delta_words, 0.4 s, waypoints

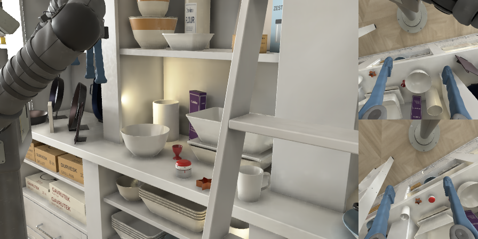R -259 120 1060, 0 100 0, -45 0 89, 122. L -417 90 1341, 0 100 0, -47 0 88, 124. Camera 534, 0 23 97, 100 0 0

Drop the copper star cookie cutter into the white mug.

R right 83 down 76 away 27 cw 15 tipright 6 close 14
